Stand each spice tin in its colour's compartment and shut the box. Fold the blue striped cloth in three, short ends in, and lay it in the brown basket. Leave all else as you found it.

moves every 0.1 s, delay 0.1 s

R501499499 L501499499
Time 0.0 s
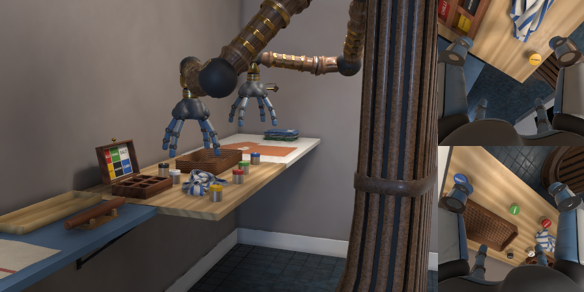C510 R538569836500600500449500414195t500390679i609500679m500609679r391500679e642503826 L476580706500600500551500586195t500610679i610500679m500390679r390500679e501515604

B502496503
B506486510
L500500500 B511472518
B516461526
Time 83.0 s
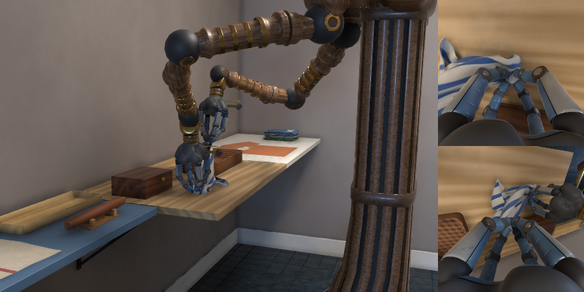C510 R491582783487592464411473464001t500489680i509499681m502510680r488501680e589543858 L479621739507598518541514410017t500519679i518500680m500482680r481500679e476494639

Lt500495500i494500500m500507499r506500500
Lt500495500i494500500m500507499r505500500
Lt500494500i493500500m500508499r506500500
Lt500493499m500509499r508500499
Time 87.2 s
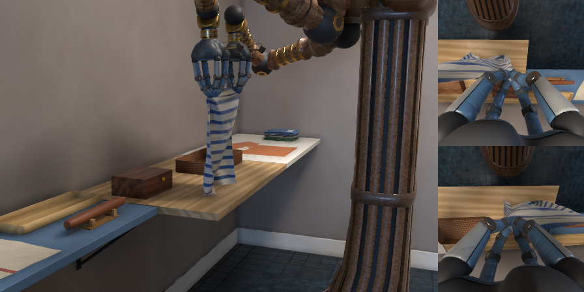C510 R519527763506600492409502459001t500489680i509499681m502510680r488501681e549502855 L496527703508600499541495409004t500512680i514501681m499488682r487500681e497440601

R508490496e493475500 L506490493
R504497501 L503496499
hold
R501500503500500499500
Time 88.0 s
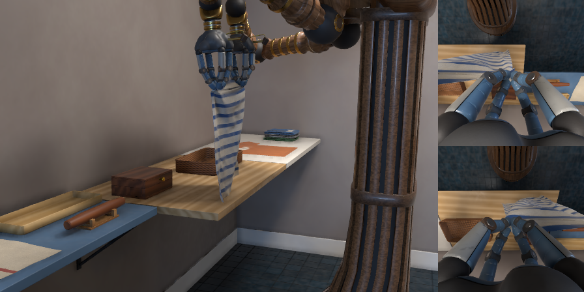C510 R522522759509600496409507459001t500490680i509499681m502510680r488501681e544491853 L499522699510600497541494409004t500512680i514500681m499488682r487500681e501438598

R530503495498501495500e508472512 L526502494497502495500
R542504492497502493500e511461515 L537503491496502493500
R549507491497502491500e511473515 L543507490496502492500
R546520492497502491500e509503509 L539520491496502493500
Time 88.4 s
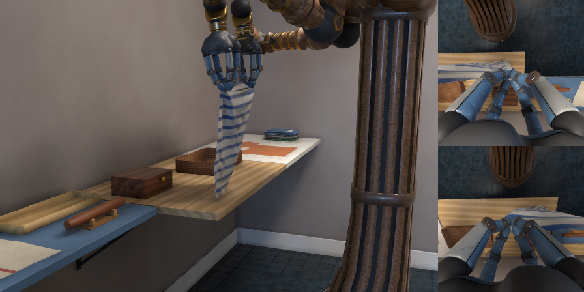C510 R532523756515599494409511460001t500490680i509499681m502510680r488501681e546480858 L509523696516599494538488408004t500512680i514500681m499488682r487500681e500438598

R536534494497502492500e509526506 L530534493497502494500
R518545498e510535506 L514545497
R502551502e510533504 L500551501
R490552507501500502500 L489551504500500502500
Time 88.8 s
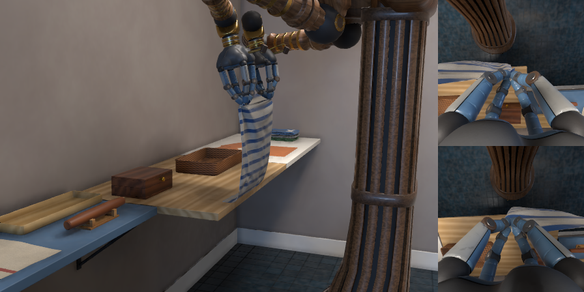C510 R547536752523597490409518462001t500490679i509499681m502510680r488501681e549486860 L522537694524597491535483408004t500511680i514500681m499488682r487500681e496446599

R482549510502500505500 L481549507501500505500
R476545512503500506500 L475545509502500507500
R472543514503500507500 L470541511503500508500e490523511
R469541515503500508500 L467540512503500508500
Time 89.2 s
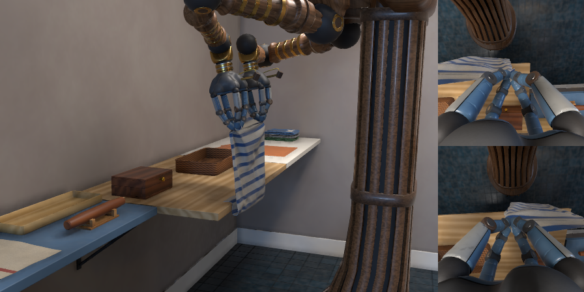C510 R539558755519598492408515463001t500490679i509499681m502510680r488501681e553497861 L514559697520598493535486408004t500511680i514500681m499488682r487500681e491460603

R467541515504500508500 L466540512503500509500
R466541515504500508500e501509499 L465540512503500509500
R466539516504500508500e504516498 L464539513503500509500
R465537517504500508500e505520497 L462537513502500509500
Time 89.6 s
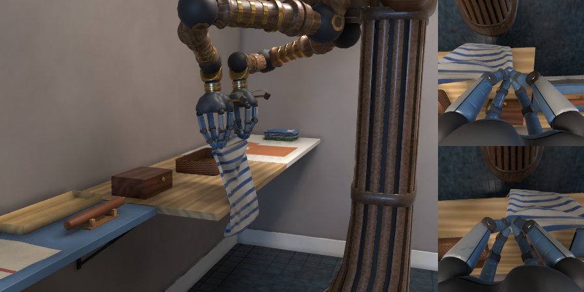C510 R524576761509600496407507463001t500490680i509499681m502510680r488501681e555502861 L499576703510600497536494407004t500512680i514500681m499488682r487500681e487471607

R463535517503500508500e502513496 L461534514502500509500
R460531518503500508500 L458530515503500508500
R457526519504500508500 L456526515503500508500e494518514
R455520520504500507500 L454519516502499508500e492512517
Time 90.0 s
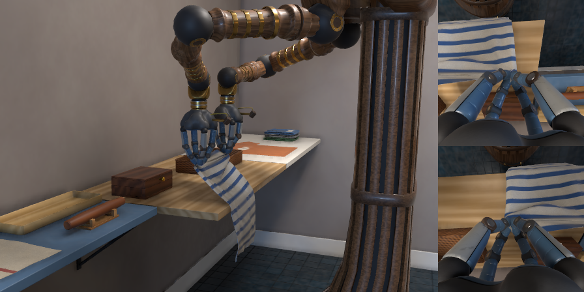C510 R507591768499600500407499464001t500490680i509499681m502510680r488501681e555508859 L481591709499600501536502407004t500512680i514500681m499488682r487500681e484481612

R454513521503500507500 L452512516502499507500e492509518
R454505521502500506500 L452505517502500506500e492505518
R458500520502500505500 L456500515502500506500
R473504514502500504500 L471504510501500505500
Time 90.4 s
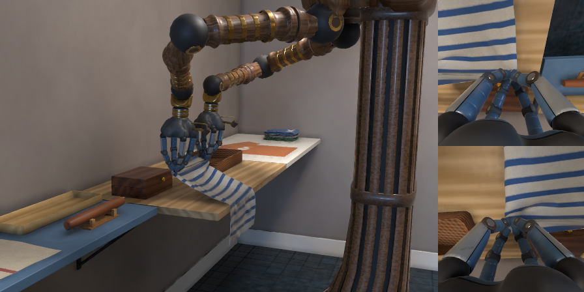C510 R486597775490599504407493464001t500490680i509499681m502510680r488501681e552508856 L460597717491600505536508407004t500512680i514500681m499488682r487500681e481485619

R490513507502500503500 L488512503501500504500
R501523502 L500522498
R507531500e502515495 L506530496e501520505
R508536500e503517494 L507535497e501522507
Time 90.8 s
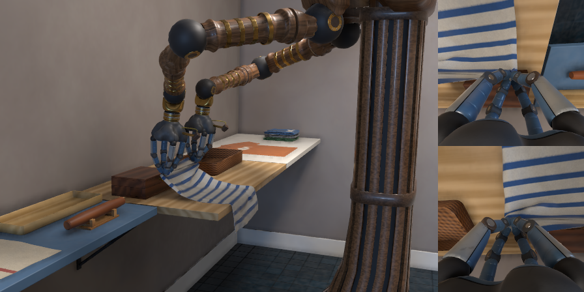C510 R478602778487599505407490464001t500490680i509499681m502510680r488501681e551510854 L453602720487599507536511407004t500512680i513500681m499488682r487500681e481489622

R508536501e503519493 L506535497e502524507
R507531502e503517494 L505532497e503522506
R506525501e503514495 L504525497e502518506
R504515502 L503514497
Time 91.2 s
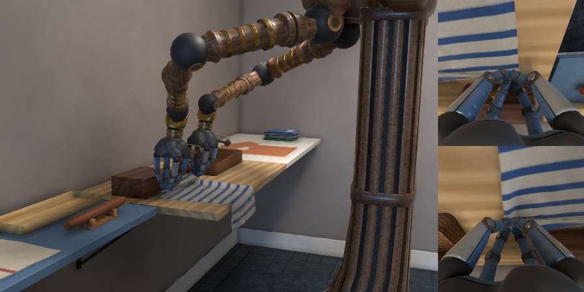C510 R481617777487599505407490463001t500490680i509499681m502510680r488501681e553517852 L455617719487599507536511407004t500512680i513500681m499488682r487500681e482498623

hold
hold
hold
hold
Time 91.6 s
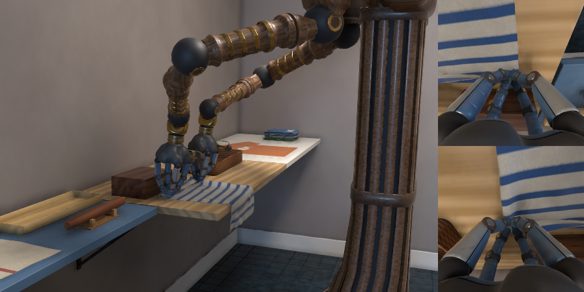C510 R481620777486599505408489463001t500490680i509499681m502510680r488501681e553519851 L456621719487599507536511407004t500512680i513500681m499488682r487500681e482500624

R501499500500500500500 L501499500500500500500
hold
hold
hold
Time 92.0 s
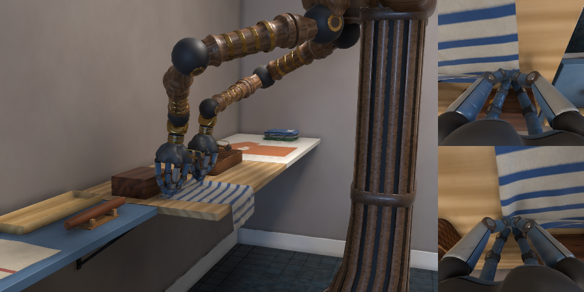C510 R481620776487599505408489464001t500490680i509499681m502510680r488501681e553519851 L456620719487599508535512407004t500512680i513501681m499488682r487500681e482500624

R501499500500500500500 L501499500500500500500
hold
hold
hold
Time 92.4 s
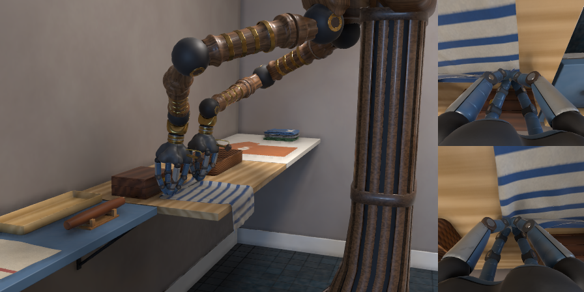C510 R481620776487599505407489464001t500489680i509499681m502510680r488501681e553519851 L456620719487599508535512407004t500512680i513501681m499488682r487500681e482500623

Ri457501463
Rt500525482i463501471m498463471r540499470 Lt500473481i459499469m501542467r538500470
Rt500505494i490501490m498487488r517499486 Lt500492491i482499485m501517485r516500486
Rt500487498i514501498m498515499r491499496 Lt500515500i508499496m501490495r491500496
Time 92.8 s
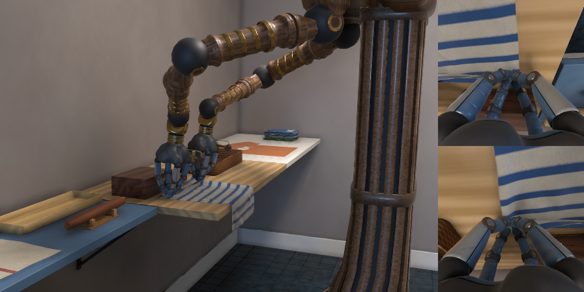C510 R481620776487599505407489464001t500489680i509499681m502510680r487501681e553519851 L456620719487599508535512407004t500512680i513501681m499488682r487500681e482500623

Rt500483501i524501502m498521501r483499499 Lt500518499i516500498m501480499r484500499
Rt500480502i522501500m498521501r481499500 Lt500519501i518500500m500481499r482500500
Rt500490501i511500500m500511501r488500502 Lt500508500i512500502m500488501r488500502
Rt500498500i502500499m500503500r496500501 Lt500501500i504500501m500497500r496500501
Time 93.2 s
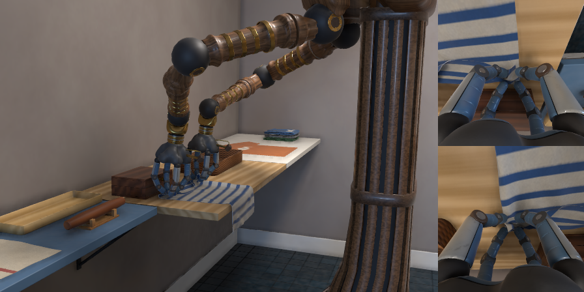C510 R481620776487599505407489464035t500472679i528500680m500527679r474500678e553519851 L456620719487599508535512407037t500529679i526500678m500472679r474500678e482500623

Rt500501500 Lm500501500
R504493501501500500500m500499500r501500500 L503492500499499501500i499500500m500501500
R508483502 L506481497
R518480500500499499500 L518478494498499499500
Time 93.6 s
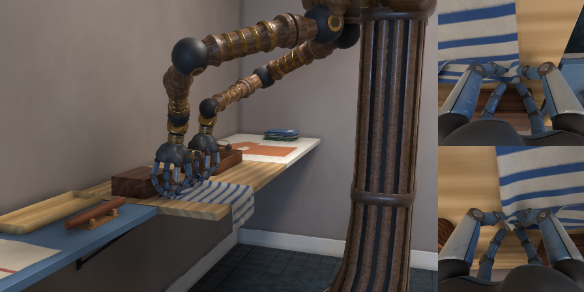C510 R482619777487599506407490463041t500470679i530500679m500531679r469500679e553519851 L456619719487599507536511407041t500530679i530500679m500470679r470500679e482500623

R533485494499498497500e507495510 L535484491498499496500e501491493
R542493490498498495500e509499509 L546493490498499495500e503496492
R545499490498498494500e510503507 L549499488498498494500e504503493
R544502489498498494500e510506505 L549502489497498494500e504507494
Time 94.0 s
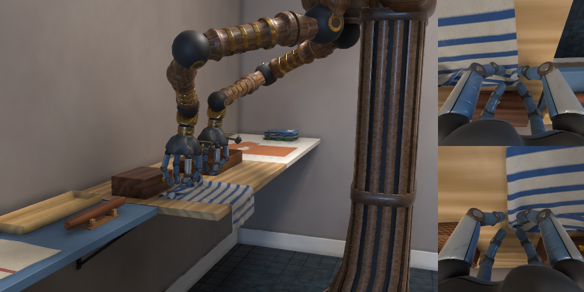C510 R494613775490599504408492462041t500470679i530500679m500530679r470500679e557516856 L469613715490599504538508408041t500530679i530500679m500470679r470500679e483496619

R542503490498499494500e510507505 L547504489497498494500e504508496
R536503492498499495500 L539503491498499495500e504508497
R528503494499499496500 L529502493498499496500e502505498
R516501496499499497500 L519501496
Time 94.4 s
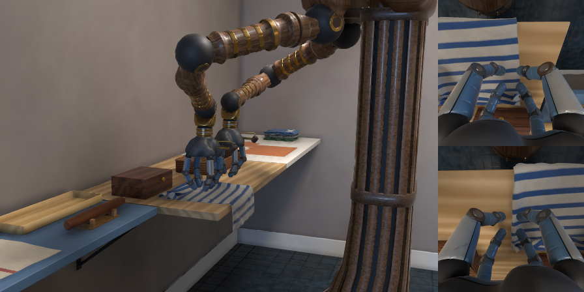C510 R512614770497600501409498460041t500470679i530500679m500530679r470500679e562519859 L489614710498600501541502409041t500530679i530500679m500470679r470500679e486499615

R507500498
hold
hold
hold
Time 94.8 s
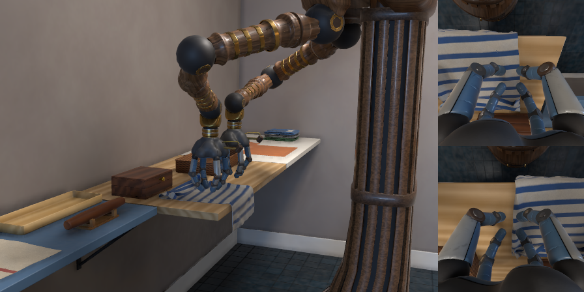C510 R516614769500600500409500459041t500470679i530500679m500530679r470500679e563520859 L493614709500600500541500409041t500530679i530500679m500470679r470500679e486499615

hold
L496506509
L491513518
L491516520
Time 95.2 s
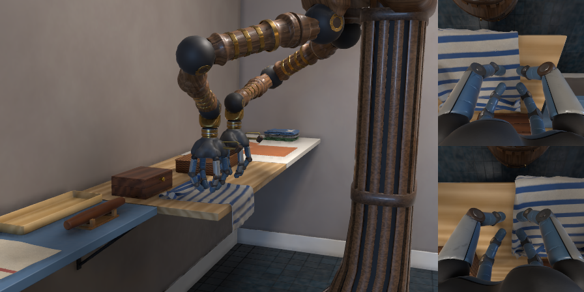C510 R516614769500600500409500459041t500470679i530500679m500530679r470500679e562520859 L492615710500600500541500409040t500530679i530500679m500470679r470500679e486500616

L492516516
L496516510
L499514504
L501508501
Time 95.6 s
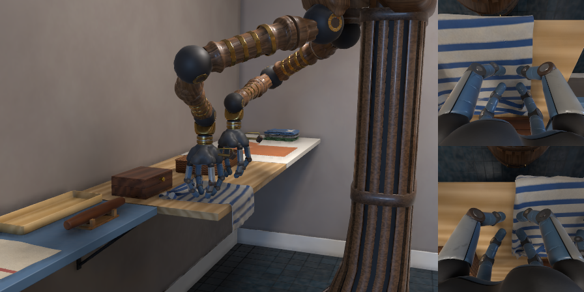C510 R516614769500600500409500459041t500470679i530500679m500530679r470500679e562520859 L489623717500600500541500409040t500530679i530500679m500470679r470500679e484506624

hold
hold
Lt500500501
R500499499 L501503498r500499501
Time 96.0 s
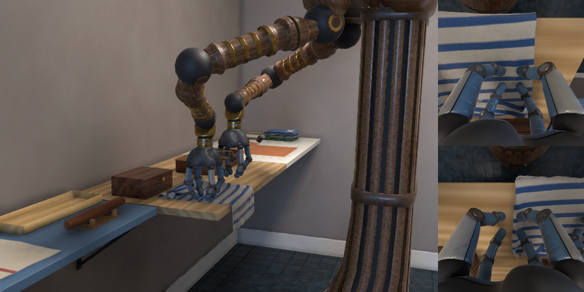C510 R516614769500600500409500459041t500470679i530500679m500530679r470500679e562520859 L489624717500600500541500409039t500530678i529500678m500471678r470501679e484508624

R498499494 L498503493i501499501e501498496
R496499488 L494502486t500501501m500499501e502494491
R495499484 L491502481e503492487
R495499484 L491502478t500502501i501501501r498500501
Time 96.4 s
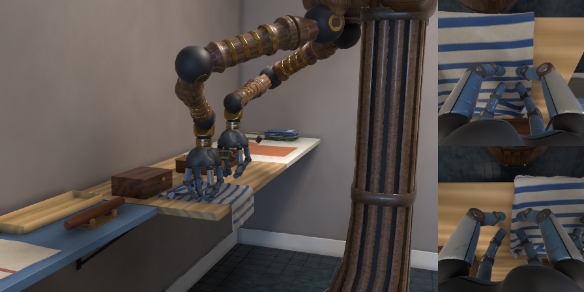C510 R515614767500600500409500459041t500470679i530500679m500530679r470500679e560520857 L487624715500600500541500409038t500528679i530499679m500470679r472499679e484506622

R495500484 L490502478t500503501
R495500484 L490502478r497501501
R495499484 L491502478
R495499485 L491502478t500503501
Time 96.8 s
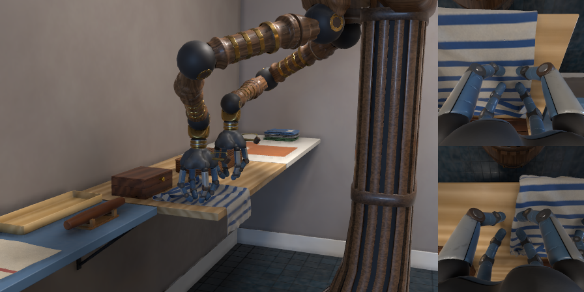C510 R513614759500600500409500459041t500470679i530500679m500530679r470500679e556522851 L483624706500600500541500409040t500529679i530499679m501470679r471499679e487503615

R495500486 L490502478i501501500m499500500
R496500487 L490502479i500502500
R498499492 L491502480m499501500e504493490
L493502483r497501500
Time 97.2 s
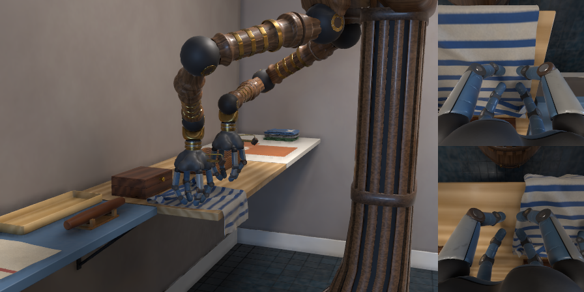C510 R510614753500600500409500459041t500470679i530500679m500530679r470500679e552524846 L479624698500600500541500409040t500530679i530500679m500470679r471500679e490500609

L496502489
hold
Lm499500501
Li500500501r499500501
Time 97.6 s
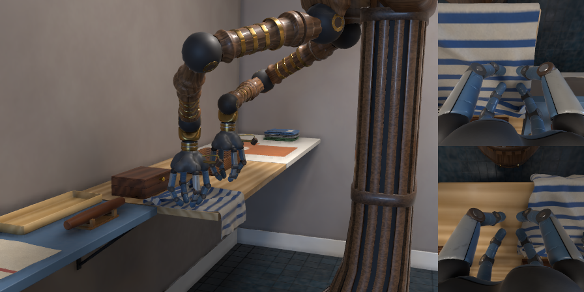C510 R510614752500600500409500459041t500470679i530500679m500530679r470500679e551524846 L476624693500600500541500409039t500530679i530501679m500471679r469500679e491498606

Lr500500501
Lm498499500
R501500500 Li500499500
Lm499498500
hold
R501499500 Li501500500r500500501
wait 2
R490493502e493493497 L496491501r500501500
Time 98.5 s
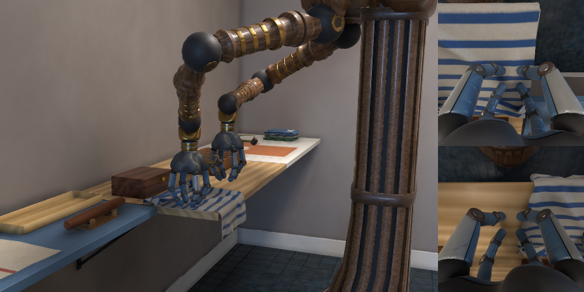C510 R510614752500600500409500459041t500470679i530500679m500530679r470500679e551524846 L476624693500600500541500409040t500530679i530500679m499470679r470500679e491498606

R477487503500499500500e488487496 L490479504500501500500t500501500
R467485503500496500500e485485493 L480474506500506500500t500499500m501500500r500500499
R461487503500492500500e483485490 L472476507500511500500
R462492502500489500500e482486487 L468485507500514500500t500499500
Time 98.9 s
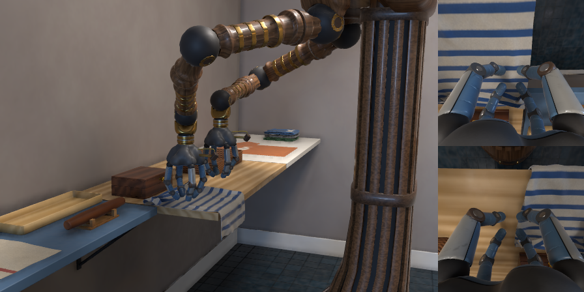C510 R501610753500600500410500456041t500470679i530500679m500530679r470500679e547520844 L471617694500600500538500407042t500531679i530500679m499470679r470501679e489492607

R466496500500487501500e484489487 L467494506500516500500
R469499499499487501500e486491487 L468499505500517500500
R471500500500487501500 L470500505500517500500
R476504500500489501500 L475503504500514501500
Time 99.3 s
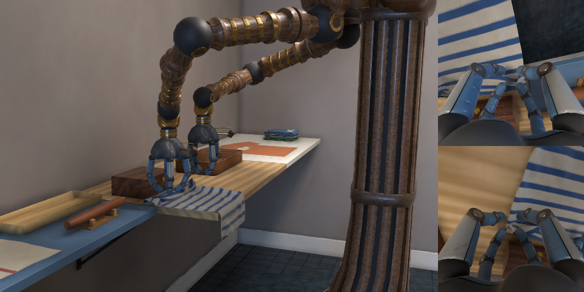C510 R485608753501600500420501440041t500470679i530500679m500530679r470500679e540514838 L456614697500600500515500401041t500530679i530500679m500470679r470500679e484487614

R482510500500492501500 L482508504500510501500
R490515501500496501500 L490513503500506501500
R496518501500498501500 L495516502500503501500
R500519500 L499516501e499512507
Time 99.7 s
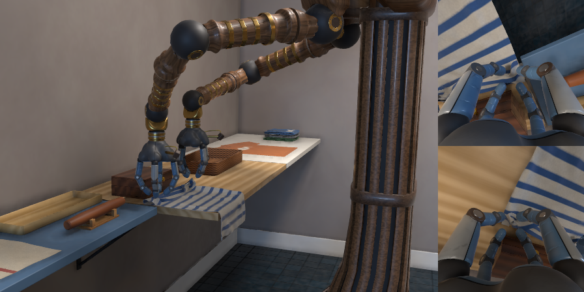C510 R476612753501600501428501431041t500470679i530500679m500530679r470500679e536515833 L447618698501600500498500400041t500530679i530500679m500470679r470500679e482489618

R501516500 L501514500e499511507
R502509501 L502508499e499507505
R502503501 L502502500
hold
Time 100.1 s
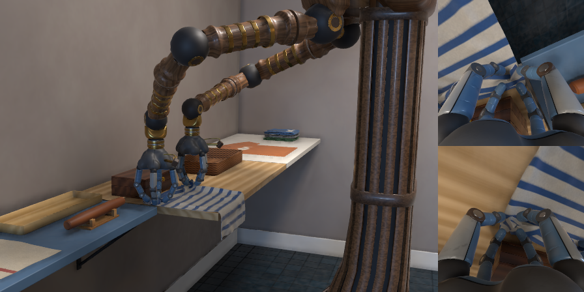C510 R475619753500600501428501430041t500470679i530500679m500530679r470500679e537518831 L447624698500600500498500400041t500530679i530500679m500470679r471500678e482493620

R501499500 Lm500501500r500500501
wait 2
Lr499500501
R501500501t500506500i495500500m500495500r505500500 Lt500494499i495500500m500505500r505500500
R501503501 L502500501
R502504501t500506500i494500500m500495500r506500500 Lt500494500i494500500m500506500r506500500
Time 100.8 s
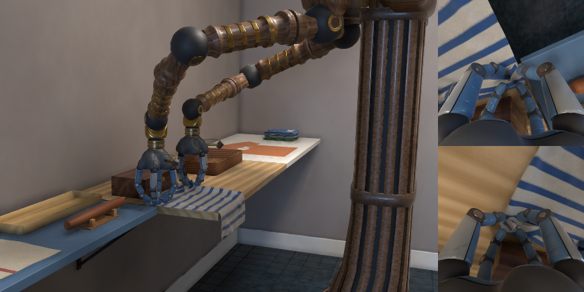C510 R475620753500600501428500430038t500471679i529500679m500529679r471500679e537518831 L447624698500600500498500400038t500529679i529500679m500471679r472500679e482493620

Rt500506500i494500500m500494500r506500500 Lt500495500i494500500m500506500r506500500
Rt500506500i494500500m500495500r506500500 Lt500495500i494500500m500506500r505500500
R501499501t500506500i494500500m500494500r506500500 Lt500495500i494500500m500506500r506500500
Rt500506499i494500499m500494499r506500499 Lt500495500i494500500m500506500r506500500
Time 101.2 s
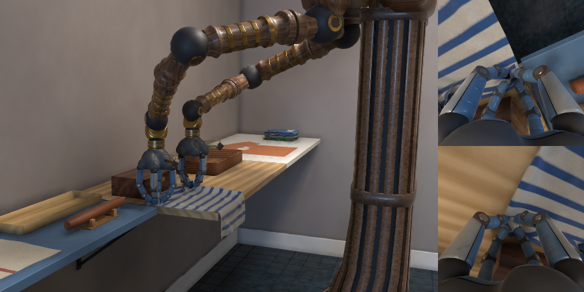C510 R475621753500600500428500430023t500480679i522500679m500522679r478500679e537519831 L447624699500600500498500400023t500521679i522500679m500478679r479500679e482493620

Rt500506499i494500499m500494499r506500499 Lt500495500i494500499m500507499r506500499
Rt500505500i494500500m500494500r506500500 L501500500t500495500i494500499m500507499r506500499
Rt500504500i495500500m500495500r505500500 Lt500494500i494500500m500507499r506500500
Rt500505500i494500500m500494500r506500500 Lt500493499i494500499m500503498r506500499
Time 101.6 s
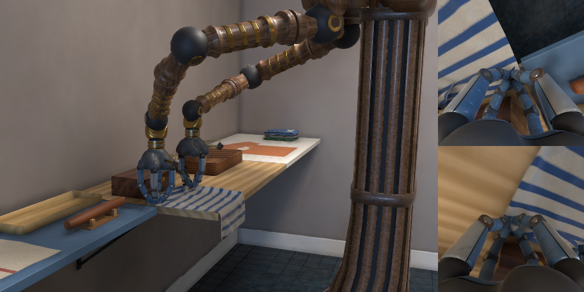C510 R475621753500600500428500430010t500487679i515500679m500516679r484500679e537519831 L447624698500600500498500400013t500516680i516500679m500484680r484500679e482493620

Rt500506499i493500499m500493499r507500499 Lt500498499i492500499m499502498r505500499
Rt500507499i496500499m500492499r508500499 Lt500492496i490500495m499511495r510500495
Rt500504499i497500498m500495498r511501500 Lt500482489i474501483m499527485r525500484
Rt500508496i488500494m500489494r514501496 Lt500473482i462501470m499539472r537499472
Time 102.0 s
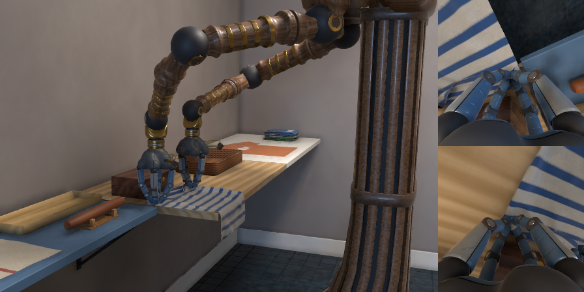C510 R475621753500600501428500430007t500488681i515500682m500515682r487499682e537519831 L447623698500600500498500400010t500514680i514499681m501484680r487501680e482493620

Rt500519489i471499483m499472483r527501481 Lt500470479i457501465m499543467r541499467
Rt500528481i457499470m499458470r540501465 Lm499540468r539498468
Rt500532476i453499462m499453462r546500457 Lm499539468
Rt500532477i454500463r544500460
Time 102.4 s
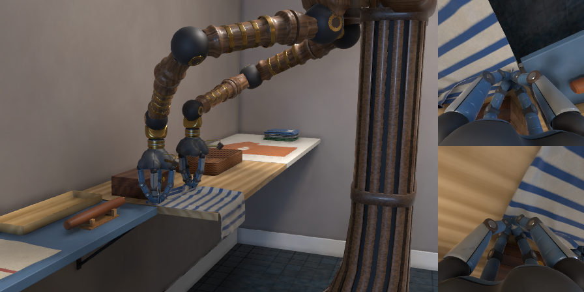C510 R475621753500600500428500430003t500491680i513500681m500513681r490500682e537519831 L447623699500600500498500400001t500510678i512498680m501490678r491502678e482493620

Rr544500462
Rt500530478m501454463
L501501500500500500500
L502500500
R502493501 L504494500
R504486501e498492503 L506486499
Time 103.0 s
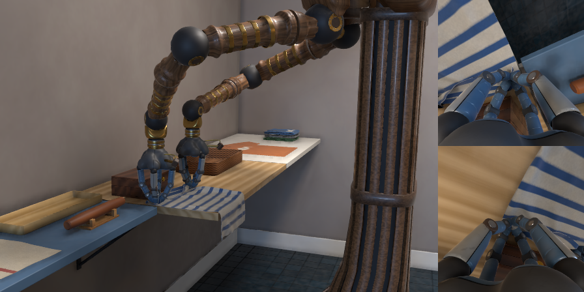C510 R475621753500600501428500430001t500492679i513501681m499513681r490500681e537519831 L447623699500600501497501400001t500510678i512498680m501490678r490501678e482493620

R506477502e498487507 L509474499
R509469502500502500500e500486510 L513465499
R512461502500504500500e501485512 L517457499499498499500
R515457503500507499500e501483513 L520453499499497499500
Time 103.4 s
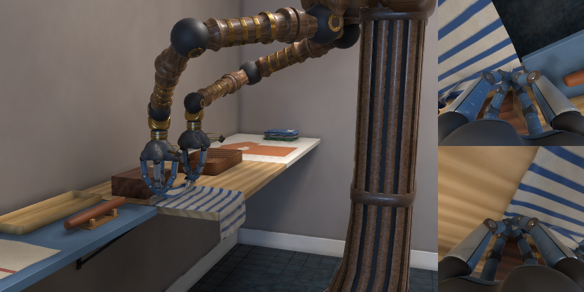C510 R477611753500600501427500431001t500492679i513501681m499513681r490500681e537514835 L450614698500600500498500400001t500510678i512497679m501490678r490501678e483486616

R518456503500510498500e502483514 L523452499499496499500
R521455503500513498500e503485513 L524452500500495498500
R523454503500515498500e504485513 L525452500499494498500
R525454503500517497500e504485512 L526453501499493498500
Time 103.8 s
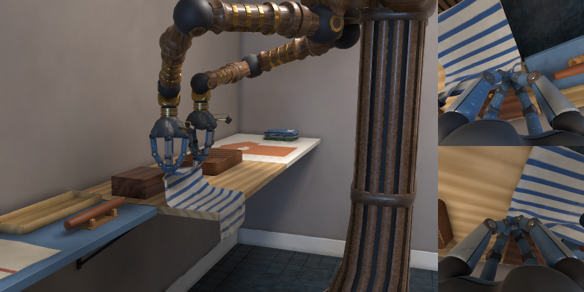C510 R485592755500600500418501442001t500492679i512501681m499513681r490500681e539506842 L460593697501600500504500400001t500510678i512497679m501490678r490501678e485472610

R525455503500518497500e504486511 L527454502499493498500
R526455503500518497500e504487510 L528454501499493497500
R526455502500518497500e503486509 L528454501499493497500
R525455502501518498500 L527454501499493498500e508469498
